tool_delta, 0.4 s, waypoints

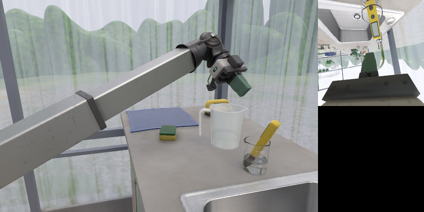R 240 134 643, 45 65 -61, 81 0 59, 0. Camera 1288, 0 27 96, 100 2 0

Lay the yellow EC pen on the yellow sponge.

R515515539502513498580
